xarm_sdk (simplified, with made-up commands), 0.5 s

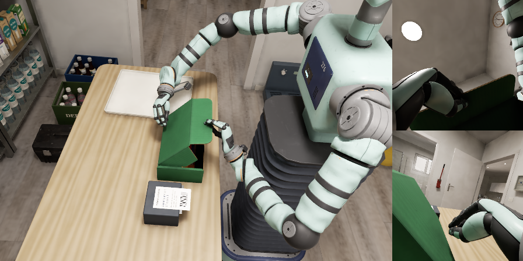R 519 -36 126, -23 68 -69, 57 67 47, 0, tips 12 36 104, 18 43 106, 3 41 105. L 367 24 210, 81 -59 0, 0 0 -100, 0, tips 13 -29 103, 17 -39 104, 4 -38 104. Base. Camera 444 709 919, -4 -67 -74, -100 -3 8
right.set_servo_cartesian([519.0, -36.3, 126.5, 145.8, -33.1, 160.1])
right.set_gripper_position(0)
right.move_thumb(12.3, 36.0, 103.5)
right.move_index(18.2, 43.5, 105.6)
right.move_middle(3.3, 40.8, 104.7)
left.set_servo_cartesian([366.7, 23.8, 210.4, -90.0, 0.0, -126.2])
left.set_gripper_position(0)
left.move_thumb(13.3, -29.4, 103.4)
left.move_index(17.4, -38.9, 104.4)
left.move_middle(3.5, -38.3, 103.8)
base.move(0.0, 0.0, 0.0)

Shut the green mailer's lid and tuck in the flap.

right.set_servo_cartesian([513.7, -10.4, 109.9, 147.8, -31.6, 161.7])
right.move_thumb(12.6, 40.7, 101.9)
right.move_index(17.5, 39.5, 104.3)
right.move_middle(3.3, 39.3, 104.2)
left.set_servo_cartesian([370.8, 24.3, 201.6, -87.5, 1.9, -125.3])
left.move_thumb(14.5, -57.0, 90.0)
left.move_index(14.4, -17.5, 91.3)
left.move_middle(4.9, -26.8, 96.1)
base.move(-0.1, -0.1, 0.0)
